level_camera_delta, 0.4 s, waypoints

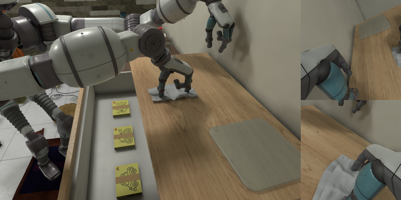R 100 406 572, 0 100 5, 97 -1 23, 57, tips 22 3 154, 22 108 156, 9 54 91. L 285 297 757, 1 100 0, -57 0 82, 22, tips 21 -28 153, 22 -88 155, 9 -54 93. Camera 1377, 1 62 79, 100 -1 0

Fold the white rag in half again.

R500488500500500500443t503557489i505448488m500500494 L500501500t500500500i500500500m500500500
